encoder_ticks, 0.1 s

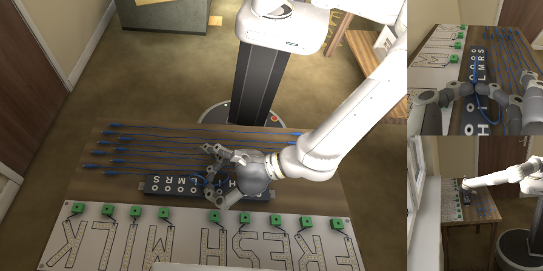R joints -66 82 -64 99 10 43 167, 644 -18 57, 25 -77 -59, -96 -29 -2, 2, tips 0 -16 159, 30 94 176, 0 10 161, -30 107 171. Torso joints 767. Base. Camera 892 53 645, -54 -19 -82, -35 94 2
1297,2976,1314,3176,2164,2536,3948,2,0,-16,159,30,94,176,0,10,161,-30,107,171,767,0,0,2048

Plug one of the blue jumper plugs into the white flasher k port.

1293,2996,1301,3164,2192,2551,3924,0,0,-4,151,30,94,177,0,-9,148,-30,107,171,770,0,0,2048
